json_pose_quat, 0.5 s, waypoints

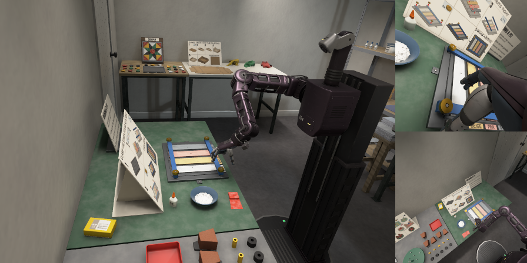R 488 -11 93, 0 1 -100, 91 -41 0, 80, tips 12 -9 104, 18 85 105, 5 81 106, -8 34 55, -18 32 50. Base. Camera 848 950 765, -21 -86 -46, -98 20 7
{"arm": {"position": [0.488, -0.011, 0.093], "rotation": [0.004, -0.841, -0.541, -0.002], "gripper": 0.080, "thumb": [0.012, -0.009, 0.104], "index": [0.018, 0.085, 0.105], "middle": [0.005, 0.081, 0.106], "ring": [-0.008, 0.034, 0.055], "little": [-0.018, 0.032, 0.050]}, "base": [0.000, 0.000, 0.000]}

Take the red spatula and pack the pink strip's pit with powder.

{"arm": {"position": [0.485, 0.006, 0.094], "rotation": [0.006, -0.829, -0.559, -0.003], "gripper": 0.068, "thumb": [0.012, 0.000, 0.106], "index": [0.020, 0.081, 0.106], "middle": [0.005, 0.080, 0.106]}, "base": [0.000, 0.000, -0.001]}
